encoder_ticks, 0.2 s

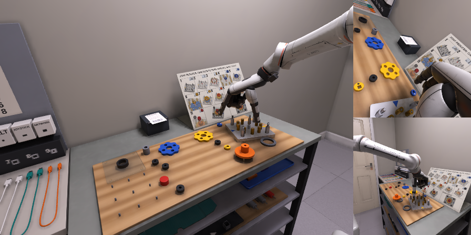R joints 39 14 95 24 63 -94, 602 -263 899, 4 1 -100, 95 31 4, 99, tips 21 -16 175, 21 148 176, 9 62 105, -14 57 94, -30 56 85. Torso joints 332. Base. Camera 187 414 1257, 71 -56 -42, -65 -76 -8
2487,2209,3134,2321,2765,982,99,21,-16,175,21,148,176,9,62,105,-14,57,94,-30,56,85,332,0,0,2048

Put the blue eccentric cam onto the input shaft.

2467,2186,3152,2312,2688,1116,77,22,0,177,21,131,178,9,62,105,-14,57,94,-30,56,85,332,0,0,2048
